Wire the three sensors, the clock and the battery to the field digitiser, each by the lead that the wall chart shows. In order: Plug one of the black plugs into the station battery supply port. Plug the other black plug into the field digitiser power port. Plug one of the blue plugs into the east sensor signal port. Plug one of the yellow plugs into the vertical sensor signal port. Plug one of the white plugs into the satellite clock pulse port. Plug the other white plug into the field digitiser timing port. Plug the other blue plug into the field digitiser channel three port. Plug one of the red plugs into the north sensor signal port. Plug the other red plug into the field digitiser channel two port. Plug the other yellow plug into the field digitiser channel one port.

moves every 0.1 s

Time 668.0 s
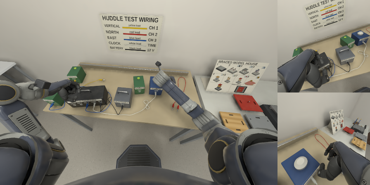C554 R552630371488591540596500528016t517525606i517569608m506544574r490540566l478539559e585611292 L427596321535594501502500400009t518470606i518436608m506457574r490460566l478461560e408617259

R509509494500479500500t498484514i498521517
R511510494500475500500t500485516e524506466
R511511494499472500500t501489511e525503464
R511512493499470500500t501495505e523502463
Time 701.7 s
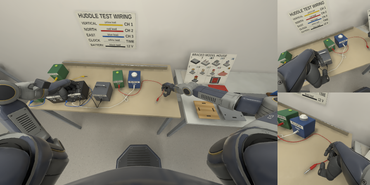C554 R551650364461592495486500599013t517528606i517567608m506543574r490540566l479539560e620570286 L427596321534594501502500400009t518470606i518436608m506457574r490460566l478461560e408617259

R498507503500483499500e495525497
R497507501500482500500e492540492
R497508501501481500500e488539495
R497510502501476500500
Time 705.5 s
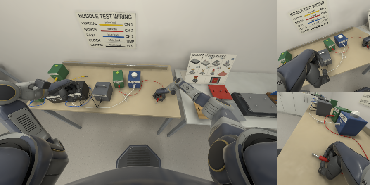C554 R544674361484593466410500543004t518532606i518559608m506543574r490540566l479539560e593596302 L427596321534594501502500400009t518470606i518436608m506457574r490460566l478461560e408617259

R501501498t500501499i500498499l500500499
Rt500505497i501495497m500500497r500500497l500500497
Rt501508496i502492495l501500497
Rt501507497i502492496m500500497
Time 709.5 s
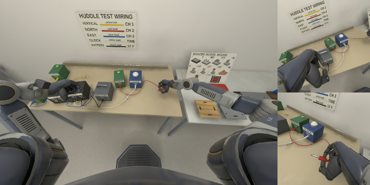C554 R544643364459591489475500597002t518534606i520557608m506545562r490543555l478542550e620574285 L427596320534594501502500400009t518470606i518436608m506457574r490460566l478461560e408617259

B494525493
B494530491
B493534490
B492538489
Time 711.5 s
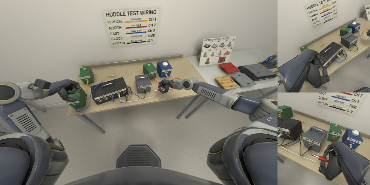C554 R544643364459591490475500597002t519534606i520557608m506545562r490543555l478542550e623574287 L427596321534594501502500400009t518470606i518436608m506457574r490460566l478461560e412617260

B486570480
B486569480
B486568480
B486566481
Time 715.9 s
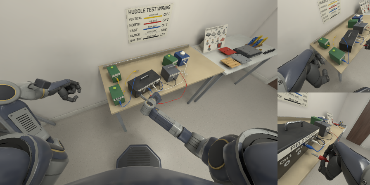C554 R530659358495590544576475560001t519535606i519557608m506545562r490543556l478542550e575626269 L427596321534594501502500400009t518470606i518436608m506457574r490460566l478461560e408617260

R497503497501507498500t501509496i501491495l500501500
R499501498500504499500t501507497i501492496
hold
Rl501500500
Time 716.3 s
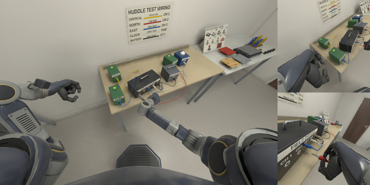C554 R529659357498590544579474556002t520534606i519557608m506545562r489543555l477543550e572626272 L427596321534594501502500400009t518470606i518436608m506457574r490460566l478461560e408617260

hold
hold
hold
hold
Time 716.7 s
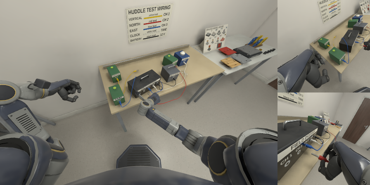C554 R529659357498590544579474556002t520534606i519557608m506545562r489543555l478542550e572626272 L427596321534594501502500400009t518470606i518436608m506457574r490460566l478461560e408617259

R502500499
hold
hold
R500500500
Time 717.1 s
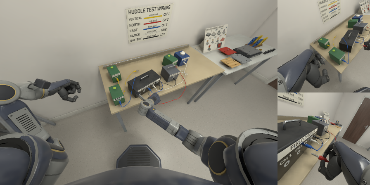C554 R530660357498590544578474556002t520534606i519557608m506545562r489543555l478542550e572626272 L427596321534594501502500400009t518470606i518436608m506457574r490460566l478461560e408617260

R497503505498500500500
R494506510496501500500
R490508515494501499500
R489509517494501499500
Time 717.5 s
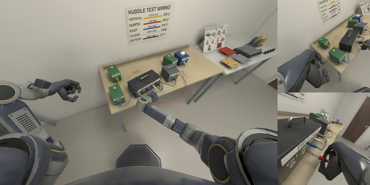C554 R526663363499593538579477557002t520534606i519557608m506545562r489543555l478542550e570623280 L427596321534594501502500400009t518470606i518436608m506457574r490460566l478461560e408617260

R491505513496501500500t500509496i501491495
R494502508498500501500t501511495i502490494
R497500503t501510495
R500499500t500508496i501492495
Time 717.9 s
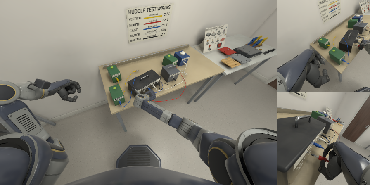C554 R524665366499594535579479557002t519534606i521557608m506545562r489543555l478542550e567621286 L427596321534594501502500400009t518470606i518436608m506457574r490460566l478461560e408617259

Rt501508496
hold
hold
hold
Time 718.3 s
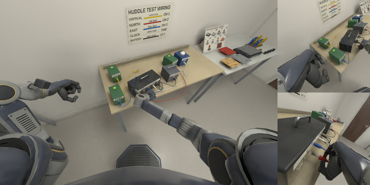C554 R524664366499594535579479557002t519534606i518557608m506545562r489543555l478542550e567621286 L427596321534594501502500400009t518470606i518436608m506457574r490460566l478461560e408617259

R500499500502499501500
R499499500504499502500
R499500501
R499500502
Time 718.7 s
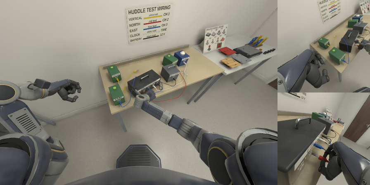C554 R523664367497592539579479557002t519534606i518557608m506545562r489543555l478542550e567621285 L427596321534594501502500400009t518470606i518436608m506457574r490460566l478461560e408617260

R499500502
R498500502500500501500
R498499503
R499499503
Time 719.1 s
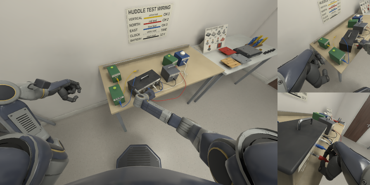C554 R522664368496592538579479557002t519534606i518557608m506545562r489543555l478542550e566621287 L427596321534594501502500400009t518470606i518436608m506457574r490460566l478461560e408617259

R500499501
hold
hold
R498499503
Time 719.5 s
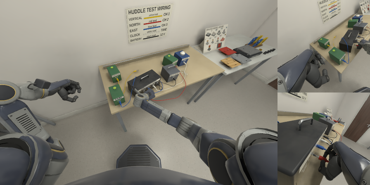C554 R522664369496592538579479557002t519534606i518557608m506545562r489543555l478542550e566620287 L427596321534594501502500400009t518470606i518436608m506457574r490460566l478461560e408617259

R495499506
R495499506
R495498506t501510495i502490495
R495499506t501512494i502489494
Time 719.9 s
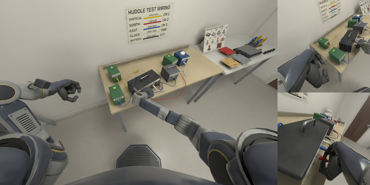C554 R520664371497592538579479557002t518534606i518557608m506545562r489543555l478542550e564619290 L427596321534594501502500400009t518470606i518436608m506457574r490460566l478461560e408617260

R495499506t502514493i503487492
R494499507t503515492i503486491
R493499508t504516491i504484490
R493499508t504517491
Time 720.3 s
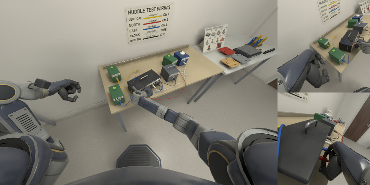C554 R518664374497592538580479557001t517535605i519557607m506545562r489543555l478542550e562618293 L427596321534594501502500400009t518470606i518436608m506457574r490460566l478461560e408617260

R493498507500499500500
R495498505
hold
hold
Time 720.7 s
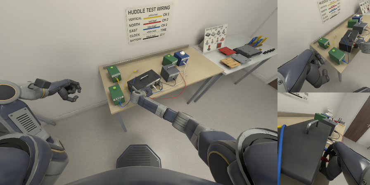C554 R517664375497592538580479557001t517535605i518557607m506545562r489543555l478542550e560617294 L427596321534594501502500400009t518470606i518436608m506457574r490460566l478461560e407617260

hold
R499499500e503498501
R503499496
hold
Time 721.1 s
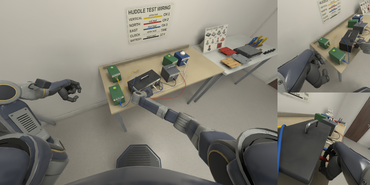C554 R518664374496592539579479558001t518535606i519557607m506545562r489543555l478542550e562618293 L427596321534594501502500400009t518470606i518436608m506457574r490460566l478461560e408617260

R501500497t502515492i503485491
Rt502513494i503487493
Rt502512494i503488493
Rt501509496i502491495
R500499499t500503499i501497499
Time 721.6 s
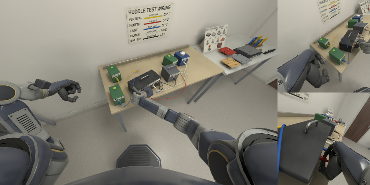C554 R518664373496592539579479558002t519535606i518557608m506545562r489543555l478542550e563618292 L427596321534594501502500400009t518470606i518436608m506457574r490460566l478461560e408617259

R500499500t500499500i500501500
Rt500498500i500502500
Rt500497500i499503500
Rt500496500i499503500
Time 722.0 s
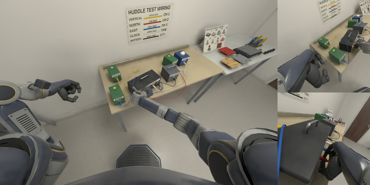C554 R518664373496592538579479558005t519532606i518560608m506545562r489543555l478542550e563617293 L427596321534594501502500400009t518470606i518436608m506457574r490460566l478461560e408617259

R500499499t499496500i499505499m500499505r500498504l500498503
R500493498t499499500m500498507l501497504
R499487498i500502500m500499508r501498507l501498504
R500484497501500501500m500500507l501498504
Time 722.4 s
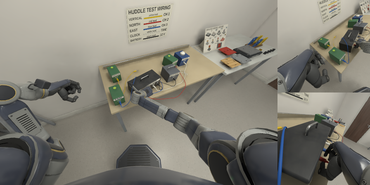C554 R518662373496592538579479558009t518529606i518564607m506543569r490541560l478540554e563617293 L427596321534594501502500400009t518470606i518436608m506457574r490460566l478461560e408617259

R501482495500500502500m500500505r500500502l501500505
R505476493499499504500r500500502
R508469491499499506500r500500502e514501496
R511461488498500508500r500500502l500500502
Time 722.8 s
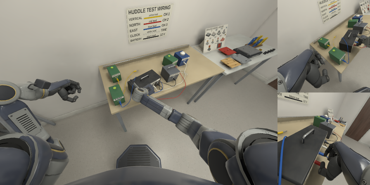C554 R519651370490592538580484558009t518530606i518564608m506543574r490541564l479539559e567618291 L427596321535594501502500400009t518470606i518436608m506457574r490460566l478461560e408617259

R512456487498500509500r500500502
R511459488498500509500m500500501
R509465489498500508500r500499501
R507474492499499506500e507497502
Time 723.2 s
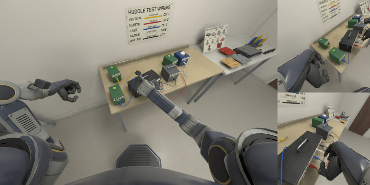C554 R522635366479591535581496559009t518530606i518564608m506543574r490541565l479539560e571618289 L427596321534594501502500400009t518470606i518436608m506457574r490460566l478461560e408617259

R505484495
R503492497500500501500
R501497499
hold
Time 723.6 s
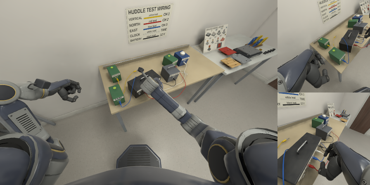C554 R524628364475591534581500559009t518530606i518564608m506543574r490540566l479539560e572618290 L427596321534594501502500400009t518470606i518436608m506457574r490460566l478461560e408617259

hold
hold
B506501495
B517503487
B529505479
